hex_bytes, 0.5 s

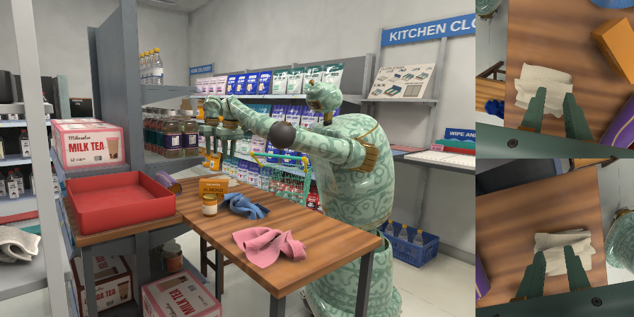R -115 233 1302, 0 100 1, 82 0 58, 26. L -35 231 1183, -5 100 6, -82 -1 -57, 24. Base. Camera 374, 0 20 98, 100 -2 0

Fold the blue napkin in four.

800800800800800800C3B800800800800800800C60801801A21
